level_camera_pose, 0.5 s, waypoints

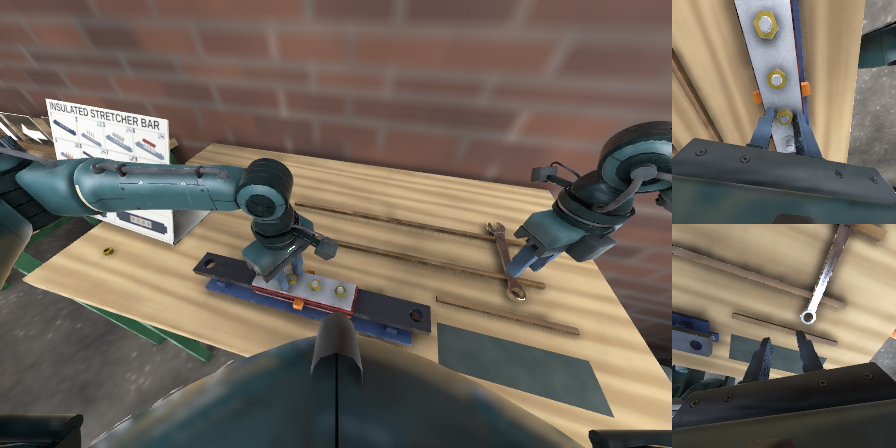R 330 332 220, 0 100 0, 97 0 25, 34. L -88 382 230, 0 100 0, -62 0 -78, 28. Base. Head 0 46. Camera 458, 0 72 70, 100 0 0
R583583305500600500597500525034 L478595307500600500438500422028 B500500500 E500500

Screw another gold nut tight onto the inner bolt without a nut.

R582583305500600500597500526034 L478595307500600500540500408028 E503499
